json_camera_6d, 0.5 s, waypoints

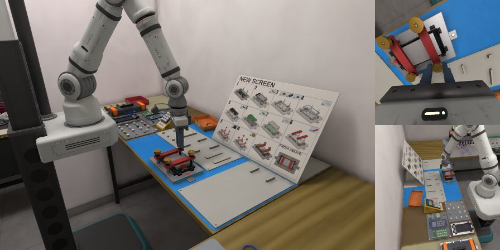R -30 71 956, 3 93 37, -25 -35 90, 26. Base. Camera 1305, -3 -93 -37
{"arm": {"position": [-0.030, 0.071, 0.956], "rotation": [-0.968, 0.121, -0.219, -0.248, -0.348, 0.904], "gripper": 0.026}, "base": [0.000, 0.000, 0.000]}

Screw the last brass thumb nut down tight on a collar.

{"arm": {"position": [-0.028, 0.072, 0.955], "rotation": [-0.614, -0.268, 0.742, 0.789, -0.248, 0.563], "gripper": 0.017}, "base": [0.000, 0.000, 0.000]}
